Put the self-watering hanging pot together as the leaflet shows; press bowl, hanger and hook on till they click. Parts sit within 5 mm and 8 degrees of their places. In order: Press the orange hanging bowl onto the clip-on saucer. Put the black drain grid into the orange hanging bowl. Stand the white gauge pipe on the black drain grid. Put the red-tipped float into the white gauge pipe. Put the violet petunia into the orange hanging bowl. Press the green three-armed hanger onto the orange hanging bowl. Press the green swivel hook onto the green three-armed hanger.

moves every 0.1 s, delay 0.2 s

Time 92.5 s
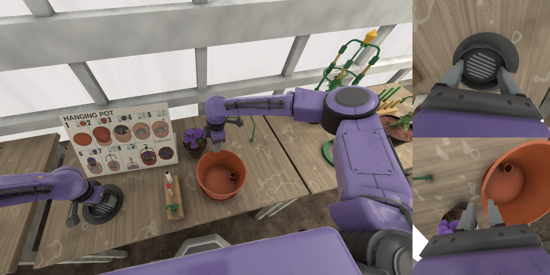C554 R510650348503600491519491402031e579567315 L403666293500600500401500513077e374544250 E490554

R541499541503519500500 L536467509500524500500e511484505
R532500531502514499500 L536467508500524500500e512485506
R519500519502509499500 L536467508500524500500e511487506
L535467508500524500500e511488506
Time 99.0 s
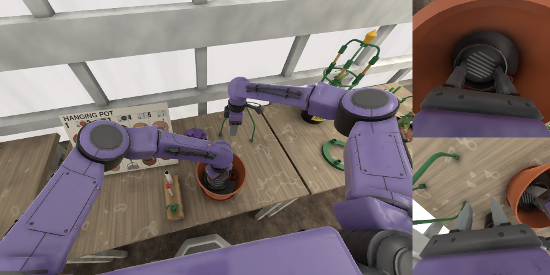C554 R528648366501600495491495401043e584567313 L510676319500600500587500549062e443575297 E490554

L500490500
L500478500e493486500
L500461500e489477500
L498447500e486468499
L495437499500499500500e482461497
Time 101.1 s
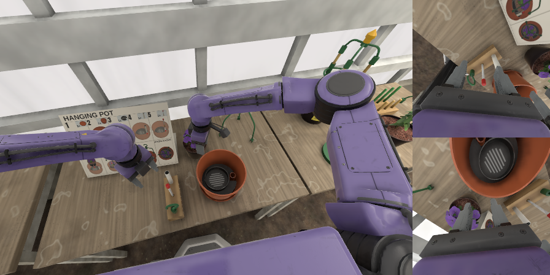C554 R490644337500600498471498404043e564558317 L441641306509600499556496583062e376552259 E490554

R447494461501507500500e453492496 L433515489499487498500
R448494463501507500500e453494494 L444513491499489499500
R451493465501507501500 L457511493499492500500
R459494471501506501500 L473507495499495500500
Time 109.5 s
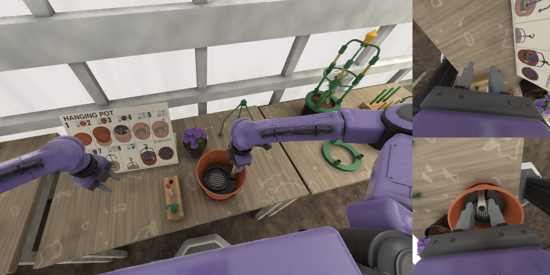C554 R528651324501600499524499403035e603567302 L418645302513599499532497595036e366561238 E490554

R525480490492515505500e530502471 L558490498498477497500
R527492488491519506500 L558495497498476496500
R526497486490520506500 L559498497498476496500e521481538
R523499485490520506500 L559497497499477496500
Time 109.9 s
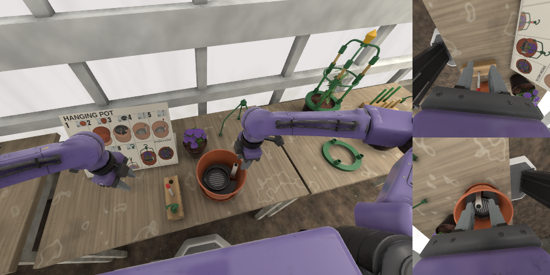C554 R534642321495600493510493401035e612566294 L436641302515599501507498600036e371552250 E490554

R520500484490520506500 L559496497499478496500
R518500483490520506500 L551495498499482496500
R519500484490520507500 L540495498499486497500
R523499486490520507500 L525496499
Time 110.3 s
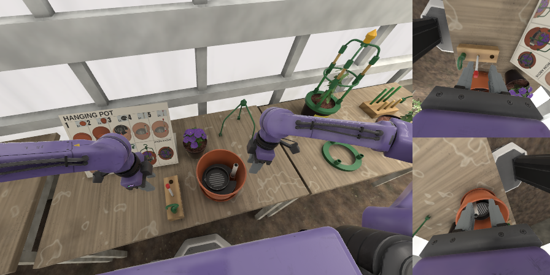C554 R541642316485598484488482402035e620569283 L455640301518598504482499598036e381545263 E490554

R528499489490520507500
R538498495490520506500
R546499501490519505500
R545499504492515504500
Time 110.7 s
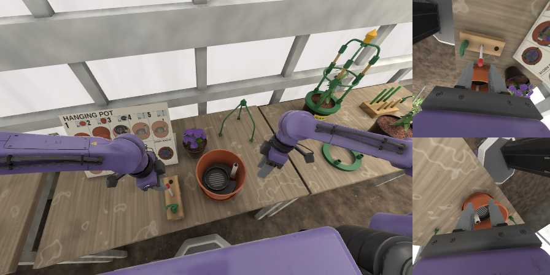C554 R550641313473594478468470410035e626573270 L461639301519598505475500597036e385543267 E490554

R537500504494511504500
R523500503
R511500501498503501500 L500500500
hold
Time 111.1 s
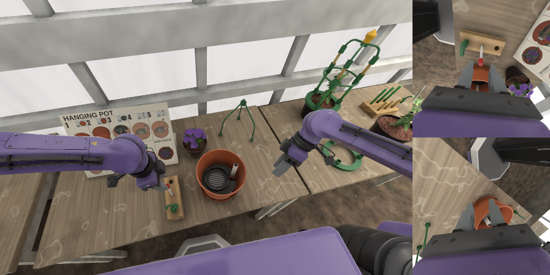C554 R563641314465590476457461419035e629577259 L461639301519598505475500597036e385543267 E490554

hold
hold
L501507500500500499500
L502515500e500510507
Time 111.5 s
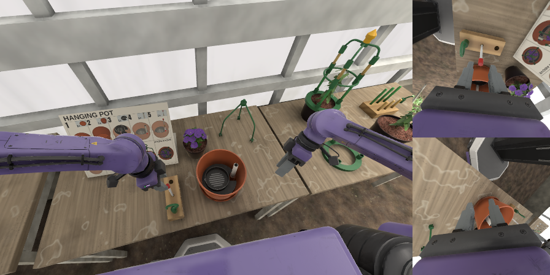C554 R564641314464590475456461419035e629577258 L461639301519598505475500597036e385543267 E490554

L503522501500499499500
L503524501
L504522501
L504518501
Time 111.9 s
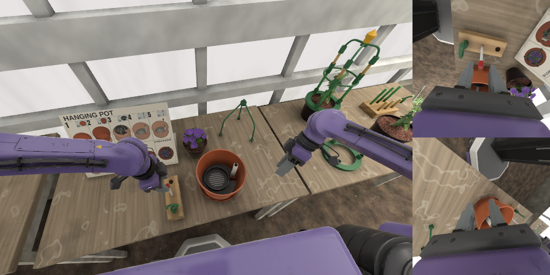C554 R564641314465590475456461419035e629577258 L462644302520598505475500597036e386546270 E490554

R500500500 L503511500
hold
hold
hold
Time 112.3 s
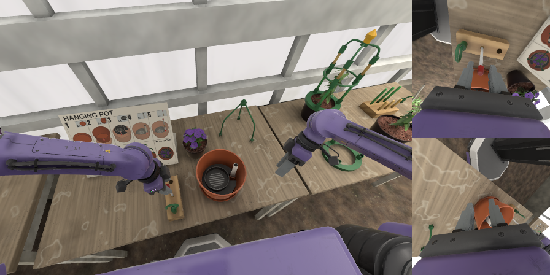C554 R564641314465590475456461419035e629577259 L463649302520598505475500597036e388548273 E490554

hold
L500500500500500500475
hold
hold
hold
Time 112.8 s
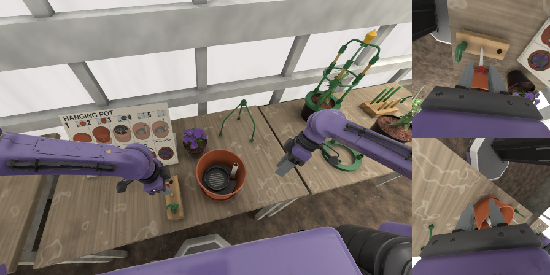C554 R564641314464590475456461419035e629577259 L463649302520598505475500597013e388548273 E490554

L499494500
L499483500
L500471500e493489486
L501461500
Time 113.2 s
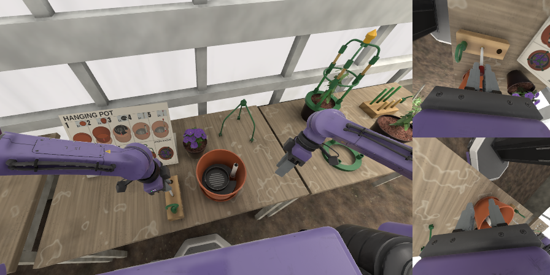C554 R564641314465590475456461419035e629577258 L463647302520598505474500597013e387547272 E490554

L504455501
L508451504500499500500
L516449509500497500500e508478493
L525448514500495500500
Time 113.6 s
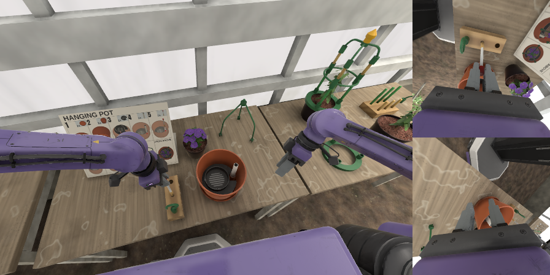C554 R564641314465590475456461419035e629577259 L464633302520598505474500597013e386541266 E490554

L535449517500494500500
L544454519500493500500
L552463519500492499500
L558474519500491499500e551482523
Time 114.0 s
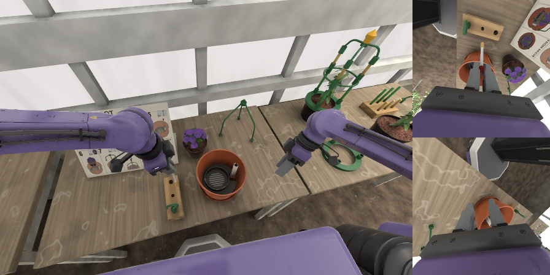C554 R564641314465590475456461419035e629577259 L474617307520598507468500595013e394533268 E490554

L562484519500490499500e556487525
L565491519500489499500e561492525
L566496519500489499500e564496523
L566499519500490500500e565501520
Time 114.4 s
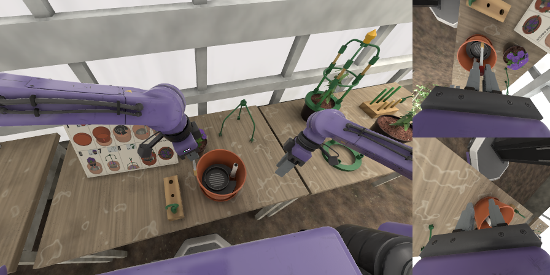C554 R564641314465590475456461419035e629577259 L493610314519598509458500591013e412527275 E490554

L565502520501490500500e564505518
L563504520501491499500
L556505518501492499500
L545505515501494499500
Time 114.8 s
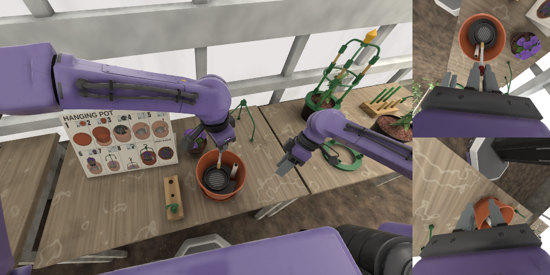C554 R564641314465590475456461419035e629577259 L515610320517598510448500585013e433528282 E490554

L530504510501496499500
L515503506
hold
hold
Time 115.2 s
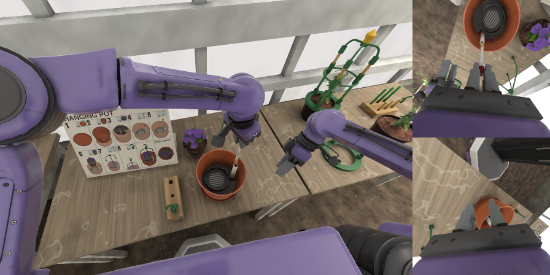C554 R564642314464590475456461419035e629577259 L527611324517598512443500582013e445531283 E490554

L500500501
hold
hold
L500503500500500501500
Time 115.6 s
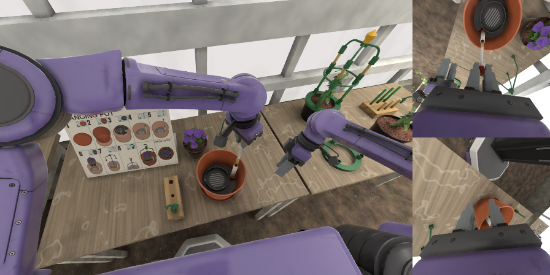C554 R564642314465590475456461419035e629577259 L527612324518598512443500582013e446531283 E490554

L499505500
L499507499499499501500
L500507499
L500508500
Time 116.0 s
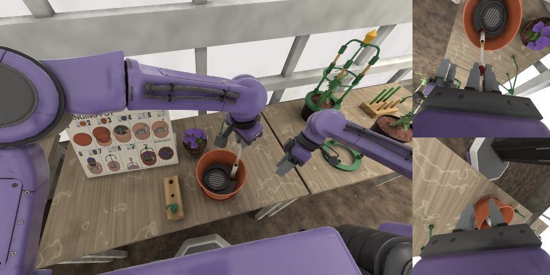C554 R564642314465590475456461419035e629577259 L527613324517598512443500582013e446532284 E490554

L500510500
L499515500
L499522500
L499532500e505514508
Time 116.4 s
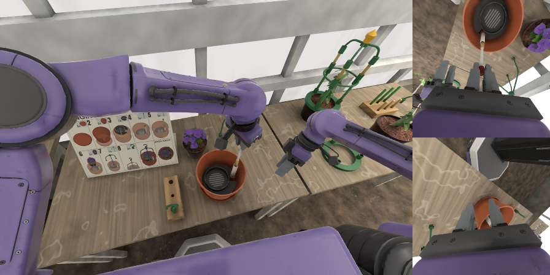C554 R564642314464590475456461419035e629577259 L527616324516598512442500582013e447533284 E490554

L500541500e507518509
L500549500e509522510
L500551499e511523510
L500550500
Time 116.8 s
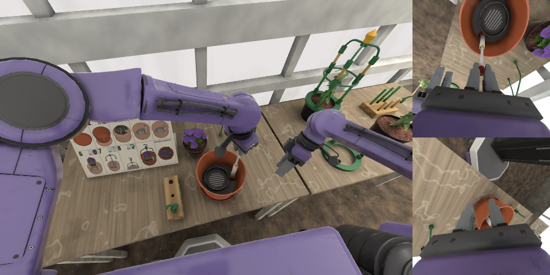C554 R564641314465590475456461419035e629577259 L527628324516598511442500582013e449538287 E490554

L500545499e508525510
L500536500e503524510
L500527499e500521509
L499518500e499515506
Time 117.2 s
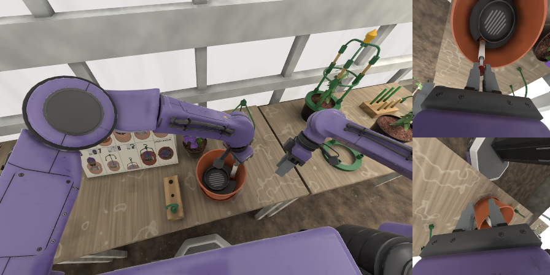C554 R564641314464590475456461419035e629577259 L527643324516598511442500582013e452546290 E490554

L499511500e498510504
Le498507503
L500502500
hold
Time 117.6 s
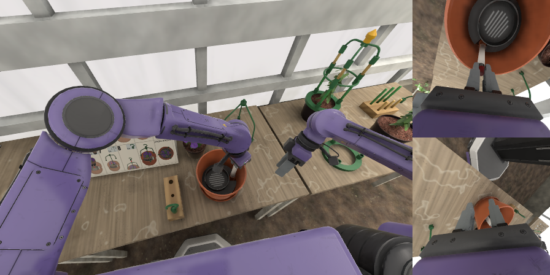C554 R564641314464590475456461419035e629577259 L527648324516598511442500582013e452550292 E490554

hold
hold
R500500500500500500485 L500501500500500500517
hold
hold
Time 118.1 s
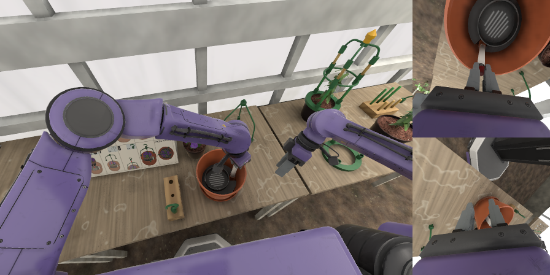C554 R564641314464590475456461419035e629577259 L527648324516598512442500582018e451551292 E490554

hold
R495500504499502500500 L499494499
R487502511498505501500 L497484498
R476505522495509503500 L491476494500501501500
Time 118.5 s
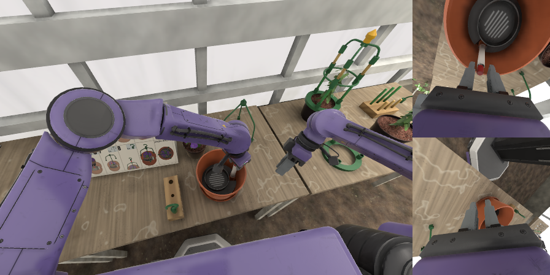C554 R564641314464590475456461419020e629577259 L527649324516598512442500582030e451550292 E490554

R465508531493514504500 L480472487499503502500
R457509539492517505500 L466478480499506503500
R452510542491519506500 L453490472498508504500e462478494
R451510543491520507500 L445502466497510505500e458482494
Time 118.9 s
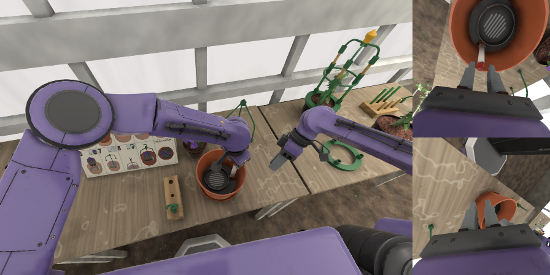C554 R556643321459587474449455427020e625573272 L523641322515598511444499583030e446543290 E490554

R451511543491521507500e472498547 L441509463497511505500e458486493
R452511543491521507500 L439512461497511506500e460487492
R453511543491521507500 L439513461497511506500e461489490
R454511544491521506500 L439513461497511506500e462490489
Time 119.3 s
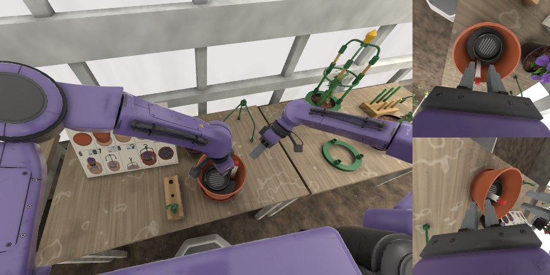C554 R541646335448581475438444445020e616571289 L506641311512599508453499588030e433537288 E490554

R454511545491521506500 L438513462497511506500e463491487
R454510546491521506500 L439513462496511506500e464492486
R455510547491520507500 L440512463496511506500e465494485
R460509543492518506500 L447511466497509505500e470495486
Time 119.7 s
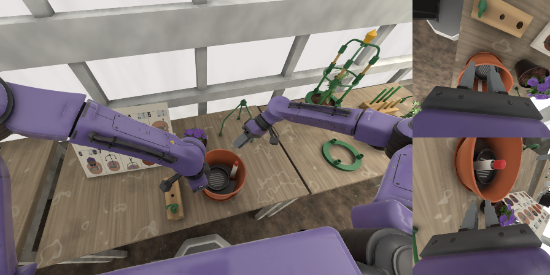C554 R526650349437575480432434467020e604574301 L486645299506600504464499593030e420534284 E490554

R468507536494515505500 L457509473498508504500e476497489
R478505525496511503500 L471506481498505503500e484498492
L484503489e492499496
Le497500498
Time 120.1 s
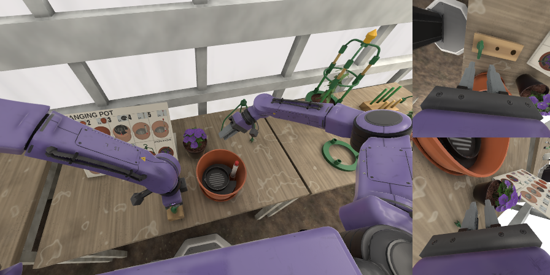C554 R514653363429569486432428486020e594578309 L470649289502600501474500597030e411533280 E490554

hold
hold
hold
R491508499
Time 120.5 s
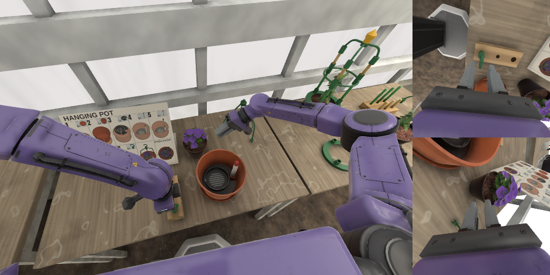C554 R511654365428569488432427489020e593579309 L467649287500600500476500597030e410532279 E490554

R482515498501500501500
R475521497
R473522497
R474522497
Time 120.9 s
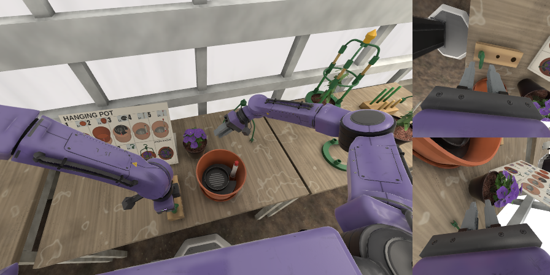C554 R508656365428568488433427489020e590581311 L467649287500600500476500597030e410532279 E490554

R476522496501500499500
R481519497501500493500
R486515497502500487500
R492510499503500482500
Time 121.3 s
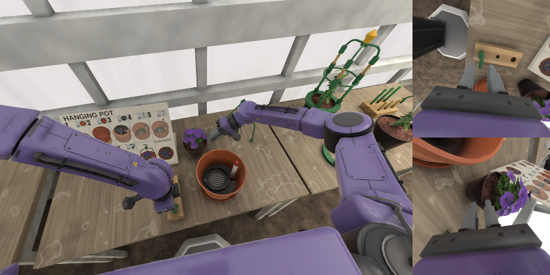C554 R500664364428569488432427489020e583584313 L467649287500600500476500597030e410532279 E490554

R496508499504500481500
R499505500503500485500
hold
L500500500
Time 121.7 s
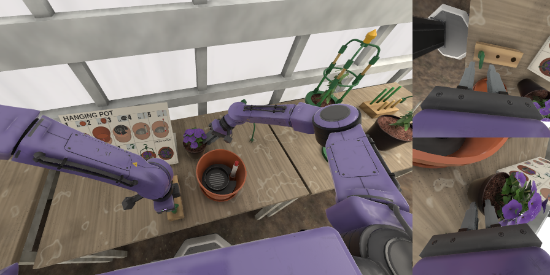C554 R497667363442581490420441486020e576578316 L467649287500600500476500597030e410532279 E490554

hold
hold
hold
R500499500500500500495
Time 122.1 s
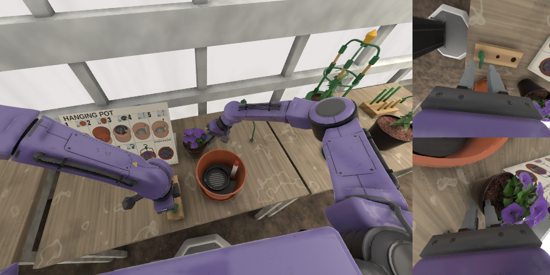C554 R497668363446584491417445486020e574576316 L467649287500600500476501597030e410532279 E490554

Re503503499
R500500500500500500495
hold
hold
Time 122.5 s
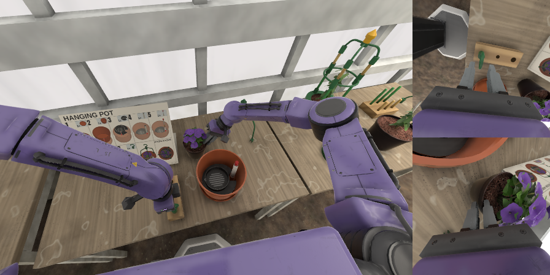C554 R497668363446584491417446486013e575577316 L467649287500600500476500597030e410532279 E490554

hold
R500495500500500501496
R500485499
R500470498500497501500
R501456495500493500500
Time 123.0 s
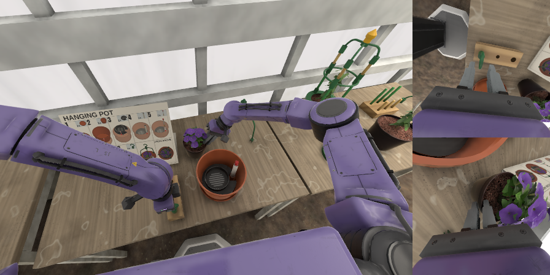C554 R497667363447584491417446486013e576576316 L467649287500600500476501597030e410532279 E490554

R502445491500488500500
R503439488500484500500
R502435486500481501500e511473494
R502434486500479500500e508476494
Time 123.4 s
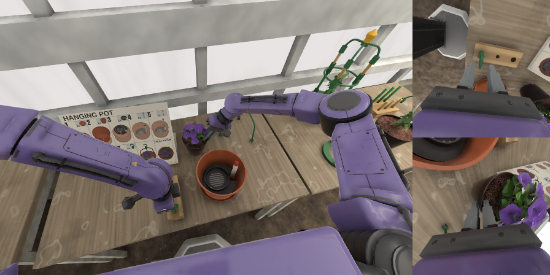C554 R498653361448584487418446479013e578567315 L467649287500600500476501597030e410532279 E490554

R505435486500479500500e506476494
R509440487500478500500e505479494
R519454487500478501500
R531473488500477501500
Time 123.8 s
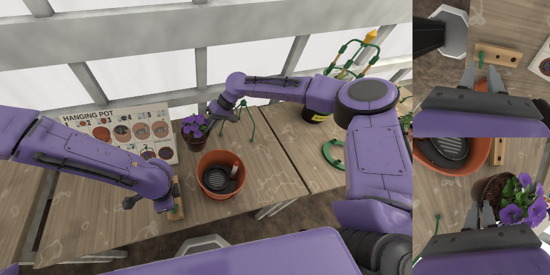C554 R499633357453585475425447461013e580559313 L467649287500600499476501597030e410532279 E490554

R537493481500477500500
R534507467500477500500
R527516454500478500500
R521519446500479500500e526507489
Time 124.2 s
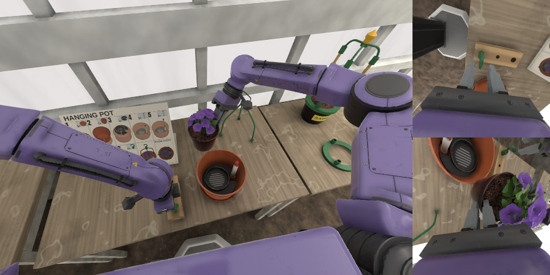C554 R508625352461585465438447442013e585557311 L467649287500600500476501597030e410533279 E490554

R515518448499481500500e522506490
R512514457499485500500
R508510471499489501500
R505505484
